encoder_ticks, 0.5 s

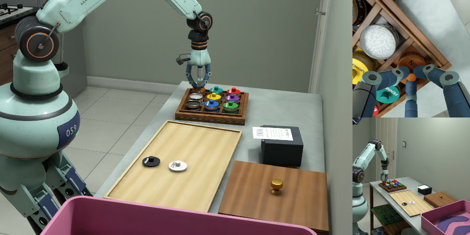R joints -42 43 86 -8 45 -63, 409 385 866, 1 1 -100, -33 94 0, 10, tips 0 -12 146, 11 6 146, -12 7 146. Torso joints 271. Base. Camera 764 -1198 1484, -25 87 -42, 96 27 0
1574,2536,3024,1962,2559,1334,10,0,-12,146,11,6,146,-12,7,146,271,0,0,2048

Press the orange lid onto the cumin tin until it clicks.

1574,2537,3025,1962,2558,1334,0,0,-12,146,11,6,146,-12,7,146,271,0,0,2048
